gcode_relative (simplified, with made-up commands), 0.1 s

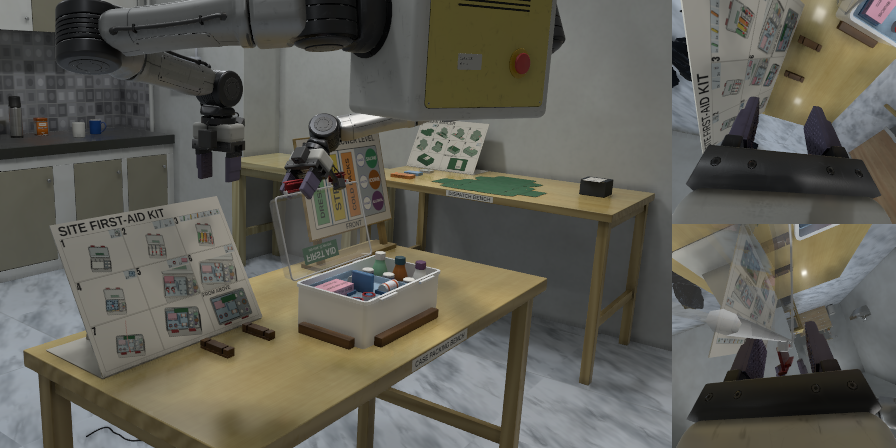R 461 23 289, -34 63 -70, -93 -32 17, 50. L 420 234 348, 0 0 -100, -87 -50 0, 57. Base. Camera -896 827 588, 81 -54 -23, -55 -83 3

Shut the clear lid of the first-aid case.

T1 G91 G1 X-15.0 Y-4.8 Z3.0 A1.2 B-3.1 C0.0 S49.6
